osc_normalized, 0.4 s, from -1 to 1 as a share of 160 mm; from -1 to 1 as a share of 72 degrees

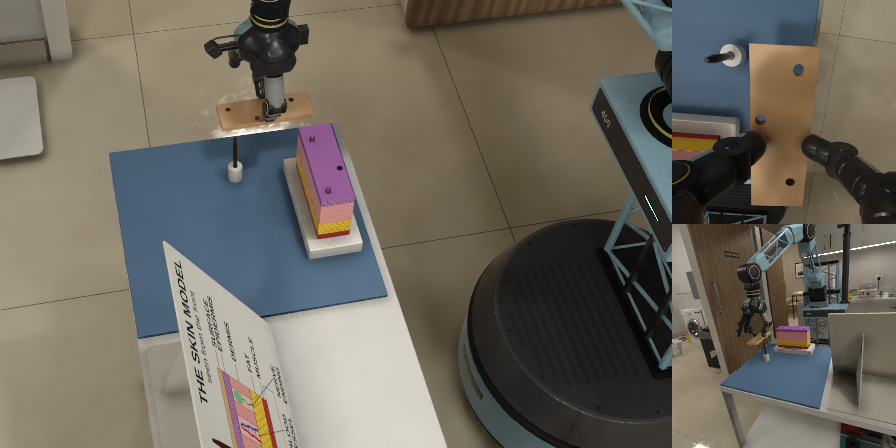R 768 -158 945, 1 -2 -100, 6 -100 2, 29, tips 0 -27 176, 30 101 174, 0 25 179, -30 100 173. Camera 1026 1064 2237, -19 -58 -79, -97 22 7

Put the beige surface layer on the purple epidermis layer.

[-0.125, 0.285, 0.296, 0.001, 0.004, 0.354, 0.82, 0.000, 0.000, 0.000, 0.000, -0.014, 0.007, 0.000, 0.000, 0.000, 0.000, -0.012, 0.009]
